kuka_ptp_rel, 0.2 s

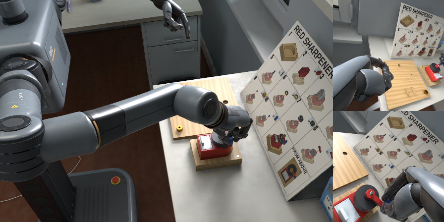R joints 95 99 -102 121 86 -36 23, 575 -307 999, 3 2 -100, 93 37 3, 6, tips 17 33 123, 24 52 125, 6 59 125, -14 42 56. L joints 39 92 -40 117 -58 45 -134, 472 113 1066, -27 -77 -58, -94 7 35, 0, tips 35 -77 94, 29 -110 121, 6 -40 65, -13 -37 60. Torso joints 623. Base. Camera 389 -865 1690, 3 70 -71, 99 -12 -7

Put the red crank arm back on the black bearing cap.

R: PTP_REL {A1 0.04, A2 0.08, A3 0.04, A4 0.05, A5 0.07, A6 -0.06, A7 -0.05}
R: GRIP(9.9)
R: SET_thumb({thumb_x 0.1, thumb_y -2.3, thumb_z 0.2})
R: SET_index({index_x 0.1, index_y 2.8, index_z 0.1})
R: SET_middle({middle_x 0.0, middle_y 2.1, middle_z 0.3})
L: PTP_REL {A1 -0.02, A2 0.05, A3 0.02, A4 0.06, A5 0.02, A6 -0.03, A7 0.01}
